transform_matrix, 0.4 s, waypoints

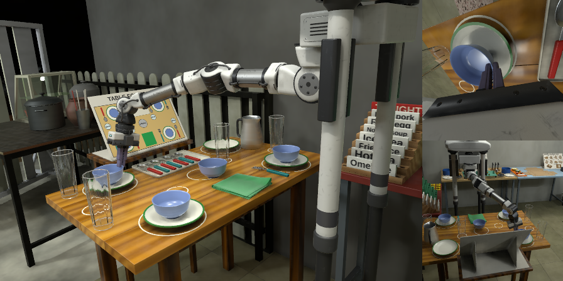R 890 291 813, -1 26 -97, 2 -96 -26, 4. Base. Camera -231 838 1216, 71 -65 -27, -68 -73 -5
matrix: 1.000 0.025 -0.013 0.890 0.027 -0.965 0.261 0.291 -0.006 -0.261 -0.965 0.813; gripper: 0.004
base: 0.000 0.000 0.000

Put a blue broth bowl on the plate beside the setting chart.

matrix: 1.000 0.028 -0.011 0.890 0.030 -0.965 0.261 0.291 -0.003 -0.261 -0.965 0.809; gripper: 0.020
